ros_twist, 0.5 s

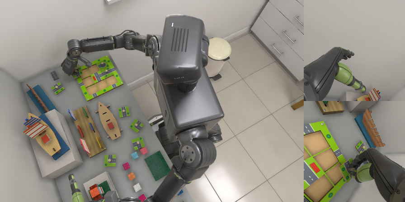R 496 -446 77, -5 -36 -93, 82 52 -25, 8, tips 15 34 125, 23 57 126, 6 56 126, -10 42 59, -21 41 53. L 486 230 511, 59 -76 -28, -81 -53 -26, 96, tips 15 12 123, 21 -106 124, 4 -106 125, -13 -107 122, -28 -104 102. Base. Camera 217 274 1136, -10 -37 -93, -97 25 0

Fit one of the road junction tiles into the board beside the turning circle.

right_twist: {linear: {x: -0.043, y: -0.014, z: 0.001}, angular: {x: 0.00, y: 0.01, z: 0.71}}
right_gripper: {position: 0.000}
right_thumb: {thumb_x: 0.000, thumb_y: 0.000, thumb_z: 0.000}
right_index: {index_x: 0.000, index_y: 0.000, index_z: 0.000}
right_middle: {middle_x: 0.000, middle_y: 0.000, middle_z: 0.000}
right_ring: {ring_x: 0.000, ring_y: 0.000, ring_z: 0.000}
right_little: {little_x: 0.000, little_y: 0.000, little_z: 0.000}
left_twist: {linear: {x: 0.000, y: 0.000, z: 0.000}, angular: {x: 0.00, y: 0.00, z: 0.00}}
left_gripper: {position: 0.096}
left_thumb: {thumb_x: 0.000, thumb_y: 0.000, thumb_z: 0.000}
left_index: {index_x: 0.000, index_y: 0.000, index_z: 0.000}
left_middle: {middle_x: 0.000, middle_y: 0.000, middle_z: 0.000}
left_ring: {ring_x: 0.000, ring_y: 0.000, ring_z: 0.000}
left_little: {little_x: 0.000, little_y: 0.000, little_z: 0.000}
cmd_vel: {linear: {x: 0.000, y: 0.000}, angular: {z: 0.000}}
